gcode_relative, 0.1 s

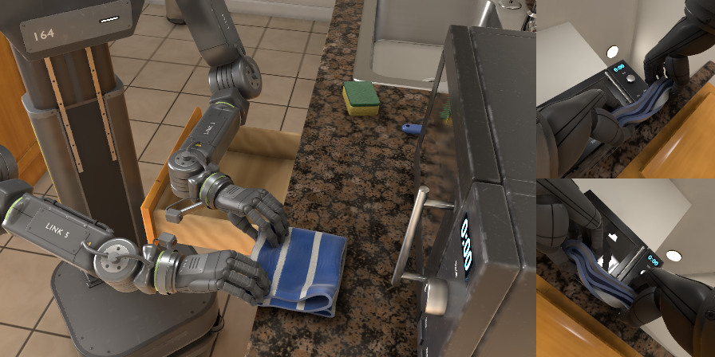R 636 47 921, 55 59 -59, 40 44 81, 13, tips 13 28 104, 18 53 105, 4 52 105, -10 49 102, -23 50 92. L 570 114 919, 77 24 -59, -57 -17 -81, 9, tips 15 -35 102, 18 -57 106, 3 -57 106, -10 -59 102, -23 -54 92. Camera 1014 -197 1545, -61 42 -67, 55 83 2

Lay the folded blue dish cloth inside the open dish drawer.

T1 G91 G1 X-0.7 Y0.2 Z1.3 A-2.5 B2.6 C0.0 S12.2
T1 M100 (little) -0.3 -1.0 0.0
T2 G91 G1 X-0.1 Y0.2 Z1.3 A-0.9 B3.5 C0.5 S13.5
T2 M100 (thumb) 0.0 1.5 0.6
T2 M100 (ring) 0.0 0.9 -0.1
